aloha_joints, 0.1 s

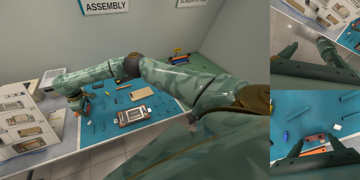R joints 88 -2 -98 66 112 -94 32, 508 50 848, 0 0 -100, -91 42 0, 82. L joints 134 77 -101 125 157 -131 97, 361 347 1099, 1 0 -100, 0 -100 0, 110. Torso joints 298. Base. Camera 145 -42 1327, 52 -35 -78, -55 -83 0
[2.335, 1.348, -1.768, 2.184, 2.735, -2.281, 1.693, 1.00, 1.542, -0.032, -1.713, 1.152, 1.947, -1.645, 0.565, 0.75, 0.298, 0.000, 0.000, 0.000]

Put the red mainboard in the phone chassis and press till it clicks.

[2.335, 1.348, -1.768, 2.184, 2.735, -2.281, 1.693, 1.00, 1.534, -0.036, -1.713, 1.143, 1.940, -1.641, 0.550, 0.75, 0.298, 0.000, 0.000, 0.000]
